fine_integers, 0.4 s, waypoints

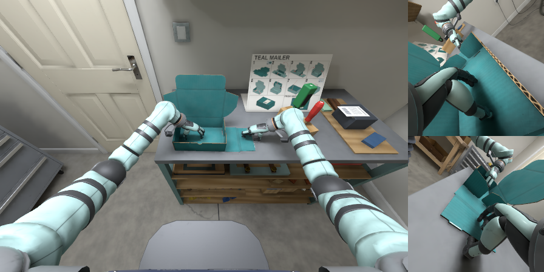R 534 -227 1, 4 17 -99, 19 97 17, 25, tips 13 13 90, 13 66 92, 5 37 62. L 534 52 14, 2 -1 -100, -14 99 -1, 65, tips 12 0 104, 18 -78 105, 3 -78 105. Base. Head 0 46. Camera 112 0 545, 63 0 -77, 0 -100 0
53412,-22719,150,3090,30929,2679,2524,1297,1340,9013,1332,6583,9188,531,3665,6232,53422,5153,1431,-2233,31119,-146,6548,1239,-25,10427,1782,-7835,10541,294,-7833,10514,0,0,0,14,8028

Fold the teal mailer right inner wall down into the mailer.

53603,-21726,138,3078,30972,2732,2525,1357,1334,9045,1254,6553,9202,528,3623,6241,53423,5214,86,-2303,31233,67,7062,1674,30,10446,1777,-7850,10539,133,-8875,10611,0,3,1,29,8028
